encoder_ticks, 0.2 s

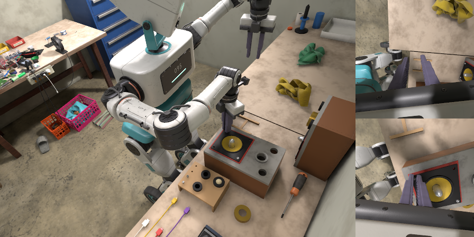R joints 105 15 -97 107 -77 83 -152, 362 -5 140, 0 0 -100, 88 -47 0, 8. L joints 138 67 -105 116 -60 108 -31, 335 310 297, 0 0 -100, 99 12 0, 31. Torso joints 270. Base. Camera 607 -576 853, -46 52 -72, 82 55 -12
3238,2222,950,3268,1170,2997,321,8,3613,2812,857,3370,1364,3280,1690,31,270,0,0,2048

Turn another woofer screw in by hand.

3258,2220,930,3269,1185,2978,640,0,3614,2812,858,3370,1365,3281,1690,31,269,0,0,2048
